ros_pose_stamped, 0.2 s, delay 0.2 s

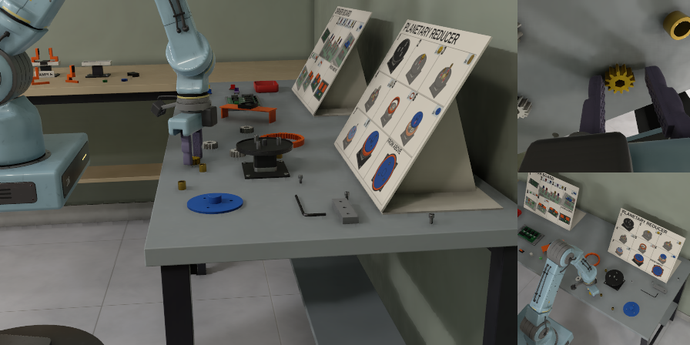R 442 -38 19, 1 0 -100, -40 -92 0, 37. Camera 469 -1267 349, 8 95 -29, 100 -9 -2
pose: {position: {x: 0.4423, y: -0.0375, z: 0.0186}, orientation: {x: -0.979, y: 0.204, z: -0.003, w: 0.001}}
gripper: {position: 0.0370}

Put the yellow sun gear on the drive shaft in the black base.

pose: {position: {x: 0.4419, y: -0.0380, z: 0.0179}, orientation: {x: -0.979, y: 0.204, z: -0.003, w: 0.001}}
gripper: {position: 0.0000}
